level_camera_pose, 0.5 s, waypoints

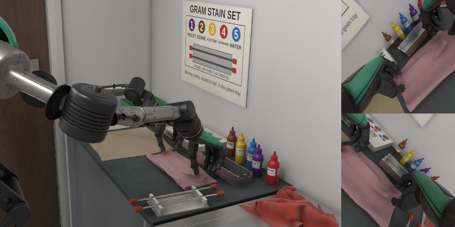R 97 533 1156, 0 100 1, 75 -1 66, 26, tips 15 26 124, 21 68 125, 4 68 125, -12 69 122, -27 70 109. L 5 536 1318, 1 100 1, -97 1 -23, 27, tips 15 -26 124, 21 -68 125, 4 -68 125, -12 -69 122, -28 -70 109. Base. Camera 1422, 0 31 95, 100 -1 0
R524633539500600501575499566026t500500500i500500500m500500500r500500500l500500500 L501634580501600501403501477027t500500500i500500500m500500500r500500500l500500500 B500500500

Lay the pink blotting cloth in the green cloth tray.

R524627539500600501575499566038t500494500i500506500m500506500r500506500l500506500 L501628580501600501403501477038t500506500i500495500m500493500r500495500l500494500
